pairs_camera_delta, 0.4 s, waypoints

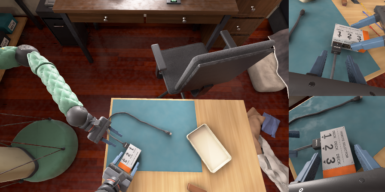R -72 296 672, 37 -35 86, 87 46 -19, 77. L -133 209 697, 74 59 33, -50 81 -32, 42. Camera 1536, 0 -37 -93

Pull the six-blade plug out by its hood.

R: position x=+0 y=+0 z=+0 rotation rx=+0.0 ry=-0.2 rz=-0.3 grip=-27 | L: position x=+18 y=+17 z=+12 rotation rx=+0.0 ry=-0.1 rz=+0.0
